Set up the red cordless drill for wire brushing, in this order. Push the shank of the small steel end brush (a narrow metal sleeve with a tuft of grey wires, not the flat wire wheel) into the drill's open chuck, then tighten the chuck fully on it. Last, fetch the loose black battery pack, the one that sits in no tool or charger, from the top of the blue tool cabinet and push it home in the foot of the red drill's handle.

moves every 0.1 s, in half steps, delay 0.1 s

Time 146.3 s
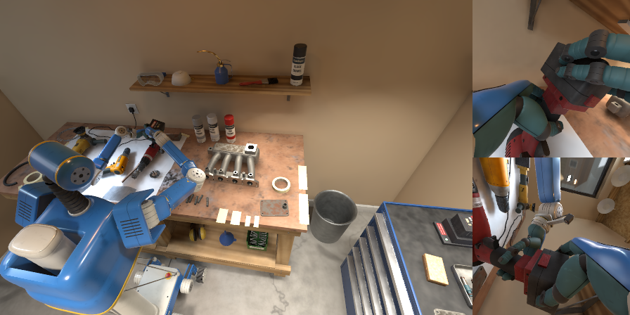C544 R353716545493543590410458513072t507503624i519589626m502591626e430718437 L348738548578556472467499406023t515472623i521433624m504434624e277726461

hold
hold
hold
R493524497
R495518496
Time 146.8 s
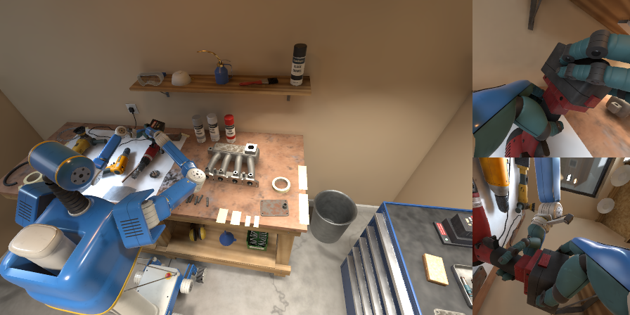C544 R353716545494543590411457514072t507503624i519589626m502591626e429719437 L348738548578556472467499406023t515473624i521434624m504436625e277726461

R498512497
R500506496
R502502492
R504496491
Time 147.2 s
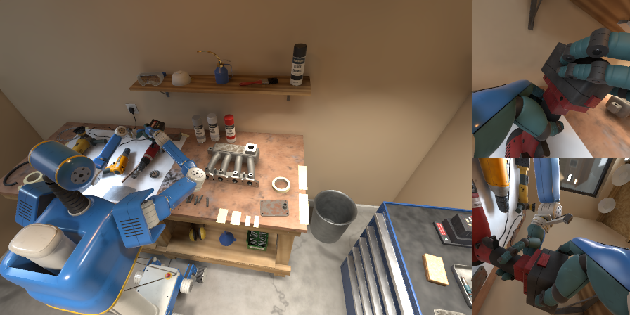C544 R353715545494544590410458514072t509503625i520589626m503591626e430717437 L348738548578556472467499406023t516473624i521434624m504436625e277727461

R504492491
R505488492t506557485
R507486491
R507484491 Lt502471489i499514495
